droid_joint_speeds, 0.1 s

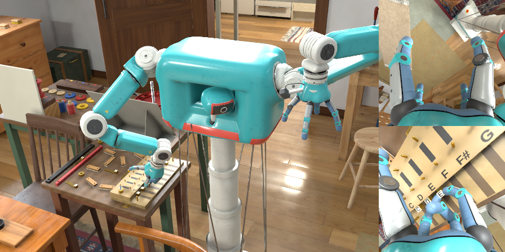R joints 49 35 -127 121 34 -84 33, 109 -302 33, 0 -42 -91, -1 91 -42, 67, tips 0 -97 106, 11 0 123, 0 -17 79, -11 0 123. L joints 14 123 14 123 -48 94 -51, 269 379 559, 0 0 -100, 1 -100 0, 126, tips 0 73 123, 73 0 123, 0 -73 123, -73 0 123. Torso joints 631. Base. Camera 1318 573 1162, -76 -41 -50, -45 89 -6

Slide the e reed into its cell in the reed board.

[0.00, 0.03, -0.02, 0.00, -0.03, 0.02, -0.01, 0.47, 0.000, 0.000, 0.000, 0.000, 0.000, 0.000, 0.000, 0.000, 0.000, 0.000, 0.000, 0.000, -0.01, 0.01, 0.01, 0.00, 0.01, -0.01, 0.00, 0.00, 0.000, 0.000, 0.000, 0.000, 0.000, 0.000, 0.000, 0.000, 0.000, 0.000, 0.000, 0.000, 0.000, 0.000, 0.000, 0.00]
